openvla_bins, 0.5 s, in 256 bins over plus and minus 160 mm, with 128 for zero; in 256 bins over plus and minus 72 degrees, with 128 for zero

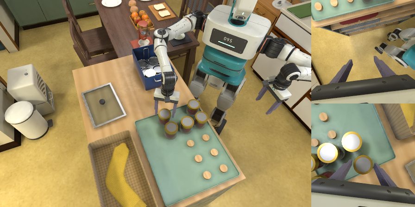R 52 57 1147, -4 69 72, -98 -18 11, 86. L 584 9 1082, 0 57 82, -29 -79 54, 84. Base. Camera 1068, 0 -57 -82

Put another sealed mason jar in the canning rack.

128 130 131 128 128 128 128 128 128 128 128 128 128 167 128 128 128
